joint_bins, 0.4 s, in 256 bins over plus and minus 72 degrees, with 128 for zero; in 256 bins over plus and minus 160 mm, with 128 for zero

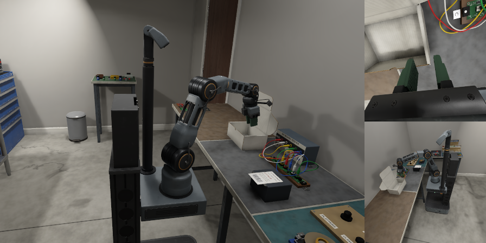R joints -26 15 87 -7 65 29, 513 199 171, 25 1 -97, -1 -100 -1, 32. Torso joints 393. Base. Camera -145 -886 598, 22 91 -35, 98 -21 6

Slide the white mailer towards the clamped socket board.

127 125 127 128 133 129 88 128 128 128 128
